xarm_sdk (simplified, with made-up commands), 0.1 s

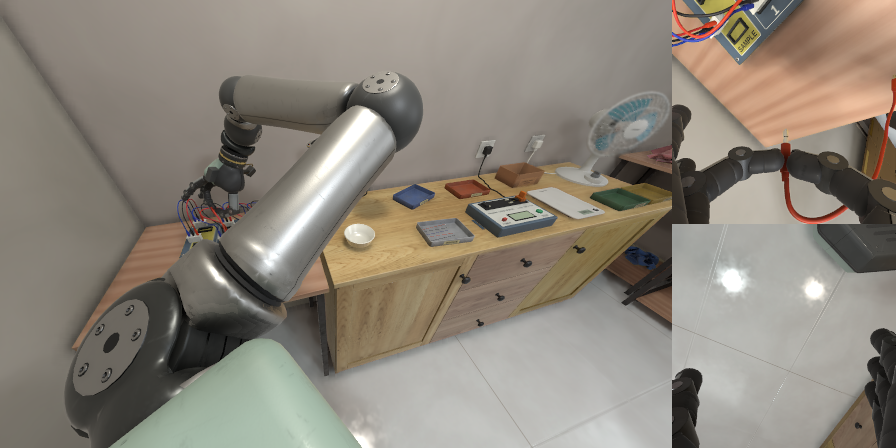R 323 -411 -6, 0 0 -100, 0 100 0, 126, tips 0 -75 145, 23 74 147, 0 74 147, -23 74 147. L 229 624 216, -46 24 -86, 21 -91 -37, 1, tips 0 11 129, 23 -78 145, 0 -8 132, -23 -79 145. Base. Head 45 38. Camera 114 61 552, 55 56 -62, 71 -71 0
right.set_servo_cartesian([322.5, -411.2, -5.6, 180.0, -0.1, -180.0])
right.set_gripper_position(850)
right.move_thumb(0.0, -75.3, 145.1)
right.move_index(23.0, 73.6, 146.7)
right.move_middle(0.0, 73.6, 146.7)
right.move_ring(-23.0, 73.6, 146.7)
left.set_servo_cartesian([228.9, 624.1, 216.0, -156.9, 21.3, 22.0])
left.set_gripper_position(8)
left.move_thumb(0.0, 11.2, 129.0)
left.move_index(23.0, -77.6, 145.4)
left.move_middle(0.0, -7.7, 131.8)
left.move_ring(-23.0, -79.2, 144.9)
base.move(0.0, 0.0, 0.0)
head.move(45.0, 38.1)

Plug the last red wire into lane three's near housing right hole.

right.set_servo_cartesian([322.6, -411.2, -5.5, 180.0, -0.1, -180.0])
left.set_servo_cartesian([264.4, 607.4, 194.4, -160.3, 27.0, -0.1])
left.set_gripper_position(0)
left.move_thumb(0.0, -3.1, 119.4)
left.move_index(23.0, -77.5, 145.5)
left.move_middle(0.0, 17.4, 110.7)
left.move_ring(-23.0, -78.8, 145.1)
